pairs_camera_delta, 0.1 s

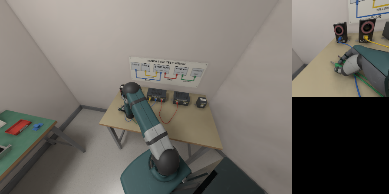R -259 127 1008, -73 33 60, 27 -67 69, 3, tips 16 37 124, 16 67 125, 7 43 74. Base. Head -32 44. Camera 810, 0 -71 -70

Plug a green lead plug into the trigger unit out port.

position x=+0 y=+3 z=+2 rotation rx=-0.6 ry=+0.1 rz=+0.0 grip=-1 thumb thumb_x=+0 thumb_y=+4 thumb_z=+0 index index_x=-1 index_y=+2 index_z=+0 middle middle_x=+0 middle_y=+0 middle_z=+0 | base forward=+0 left=+0 turn_left=+0.0
